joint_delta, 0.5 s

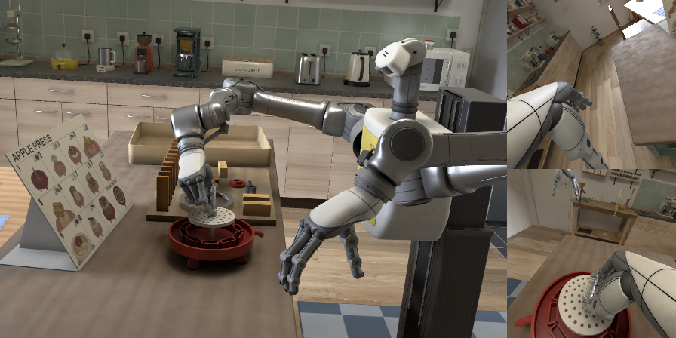R joints 89 40 -71 105 115 -52 8, 524 95 119, -39 9 -92, 23 97 0, 6, tips 16 37 134, 17 71 135, 7 48 68, -11 46 61. L joints 75 146 -74 138 94 -51 38, 343 576 211, 0 0 -100, -94 -34 0, 104, tips 9 10 133, 25 -112 135, 6 -113 135, -11 -113 131. Torso joints 575. Camera 508 1340 625, -6 -95 -31, -100 4 6

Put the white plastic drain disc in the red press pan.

R463488475507456529496494t498514495i502487496r500500501
